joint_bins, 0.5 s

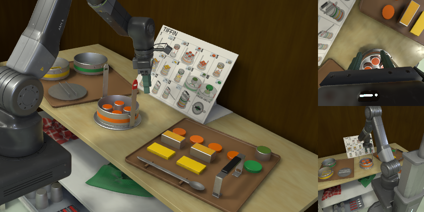R joints -10 39 90 -12 46 66, 577 -9 901, 11 -13 -99, -75 -66 0, 51. Torso joints 434. Base. Camera -431 -1011 1552, 65 60 -46, 71 -69 10

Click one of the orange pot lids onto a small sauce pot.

169 147 114 132 118 85 143 128 128 128 128
